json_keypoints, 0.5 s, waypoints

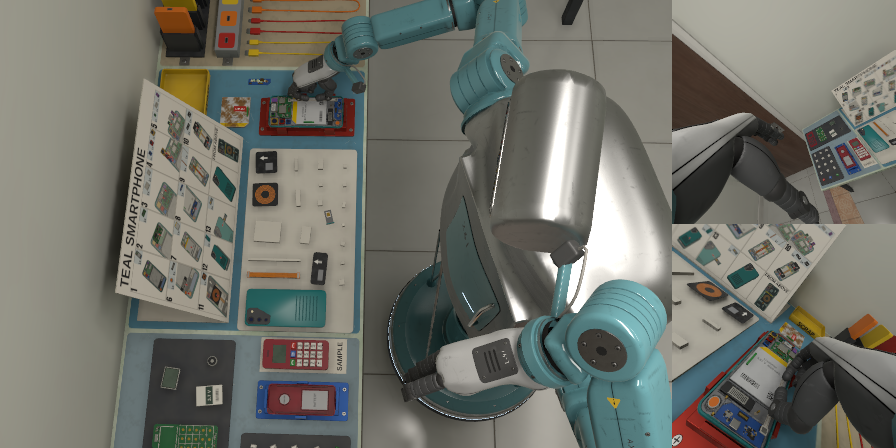R 303 -510 849, 4 11 -99, 96 -27 1, 4, tips 17 33 106, 18 61 108, 7 43 74. L 256 199 1483, 0 0 -100, -100 0 0, 96, tips 15 12 123, 21 -106 124, 4 -106 125. Base. Camera 387 268 2296, -4 -32 -95, -97 24 -4
{"right": {"points": [298.3, -523.7, 968.2, 291.3, -507.1, 849.0, 314.4, -513.6, 849.2], "thumb": [17.3, 33.3, 106.3], "index": [18.0, 61.1, 107.7], "middle": [6.6, 43.4, 73.7]}, "left": {"points": [256.0, 199.2, 1602.8, 197.8, 198.8, 1482.9, 313.8, 198.8, 1482.7], "thumb": [15.2, 12.0, 123.1], "index": [21.2, -105.7, 124.2], "middle": [4.1, -106.2, 125.3]}, "base": [0.0, 0.0, 0.000]}

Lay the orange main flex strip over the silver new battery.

{"right": {"points": [296.9, -529.8, 979.2, 288.7, -512.9, 860.0, 313.5, -519.9, 860.1], "thumb": [17.9, 32.2, 106.8], "index": [17.6, 62.4, 108.2], "middle": [6.5, 43.5, 73.5]}, "left": {"points": [255.9, 198.7, 1603.2, 197.7, 198.4, 1483.3, 313.7, 198.4, 1483.1]}}
